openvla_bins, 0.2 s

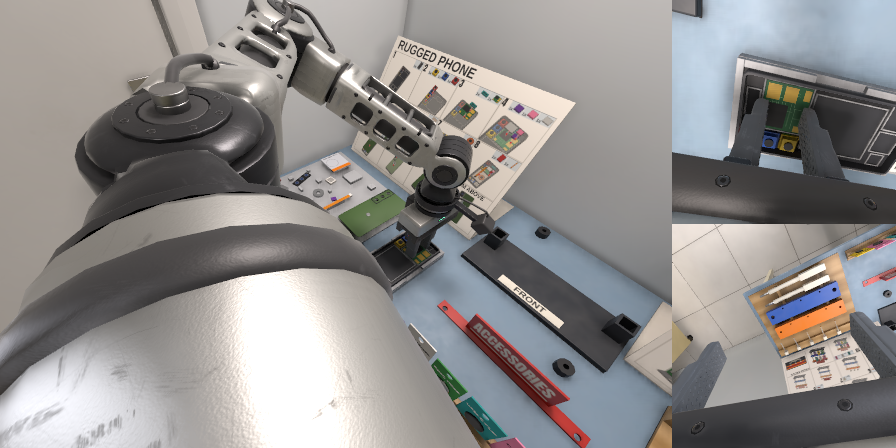R 333 184 -179, 0 65 76, -40 -69 60, 110. L 166 45 584, 0 65 76, -81 45 -38, 28. Base. Head 66 49. Camera 506, 0 -65 -76

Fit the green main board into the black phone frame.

128 128 128 128 128 128 255 128 130 130 128 128 128 66 128 128 128 128 128
